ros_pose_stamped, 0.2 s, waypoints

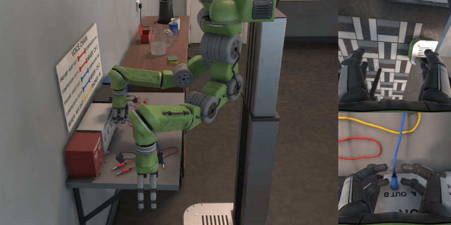R 521 -194 55, 2 0 -100, 8 100 0, 25, tips 19 -20 131, 18 21 131, -18 21 131, -18 -21 131. L 332 503 210, 0 0 -100, 0 -100 0, 126, tips 18 74 147, 18 -74 147, -18 -74 147, -18 74 147. Base. Camera 237 1368 962, 2 -87 -48, -100 -1 -3
right_pose: {position: {x: 0.5212, y: -0.1944, z: 0.0554}, orientation: {x: 0.042, y: 0.999, z: -0.001, w: 0.010}}
right_gripper: {position: 0.0248}
right_thumb: {thumb_x: 0.0186, thumb_y: -0.0203, thumb_z: 0.1307}
right_index: {index_x: 0.0184, index_y: 0.0205, index_z: 0.1308}
right_middle: {middle_x: -0.0184, middle_y: 0.0206, middle_z: 0.1309}
right_ring: {ring_x: -0.0184, ring_y: -0.0206, ring_z: 0.1310}
left_pose: {position: {x: 0.3316, y: 0.5027, z: 0.2100}, orientation: {x: -1.000, y: 0.000, z: 0.000, w: 0.000}}
left_gripper: {position: 0.1261}
left_thumb: {thumb_x: 0.0184, thumb_y: 0.0740, thumb_z: 0.1466}
left_index: {index_x: 0.0184, index_y: -0.0741, index_z: 0.1465}
left_middle: {middle_x: -0.0184, middle_y: -0.0741, middle_z: 0.1465}
left_ring: {ring_x: -0.0184, ring_y: 0.0741, ring_z: 0.1465}
base: {forward: 0.0000, left: 0.0000, turn_left: 0.000}

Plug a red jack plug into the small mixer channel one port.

right_pose: {position: {x: 0.5017, y: -0.1958, z: 0.0740}, orientation: {x: 0.042, y: 0.999, z: -0.001, w: 0.010}}
right_gripper: {position: 0.0252}
right_thumb: {thumb_x: 0.0186, thumb_y: -0.0206, thumb_z: 0.1307}
right_index: {index_x: 0.0184, index_y: 0.0211, index_z: 0.1309}
right_middle: {middle_x: -0.0184, middle_y: 0.0212, middle_z: 0.1312}
right_ring: {ring_x: -0.0184, ring_y: -0.0204, ring_z: 0.1303}
left_pose: {position: {x: 0.3316, y: 0.5027, z: 0.2100}, orientation: {x: -1.000, y: 0.000, z: 0.001, w: -0.001}}
base: {forward: -0.0001, left: 0.0000, turn_left: 0.000}
